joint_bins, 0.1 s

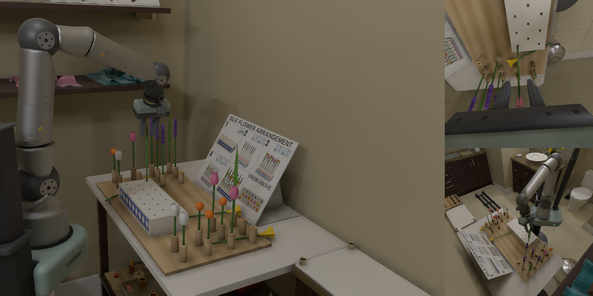R joints 24 0 -12 114 24 65 -90, 407 -165 254, 27 27 -93, -70 72 1, 30. Torso joints 490. Camera -920 -733 670, 93 21 -31, 24 -97 4

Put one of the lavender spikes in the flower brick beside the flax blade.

129 126 127 121 126 137 129 71 128
